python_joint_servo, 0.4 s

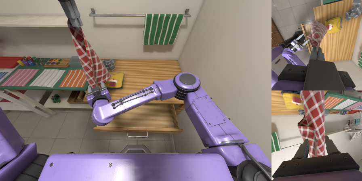R joints 89 -4 82 108 -19 101 -116, 435 213 1147, 86 43 -28, -45 89 0, 54. L joints 146 18 46 50 18 -143 145, 537 224 1406, 0 -1 -100, 93 -38 0, 6. Torso joints 840. Base. Head 0 54. Camera 123 1 1546, 58 0 -81, 0 -100 0
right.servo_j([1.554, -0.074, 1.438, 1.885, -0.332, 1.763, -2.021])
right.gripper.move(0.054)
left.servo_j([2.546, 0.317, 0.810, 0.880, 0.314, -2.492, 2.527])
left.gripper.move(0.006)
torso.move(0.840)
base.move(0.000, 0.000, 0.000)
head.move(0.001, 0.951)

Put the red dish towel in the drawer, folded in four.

right.servo_j([1.511, -0.094, 1.447, 1.787, -0.323, 1.673, -2.019])
right.gripper.move(0.051)
left.servo_j([2.548, 0.318, 0.810, 0.884, 0.312, -2.491, 2.527])
left.gripper.move(0.000)
head.move(0.003, 0.950)
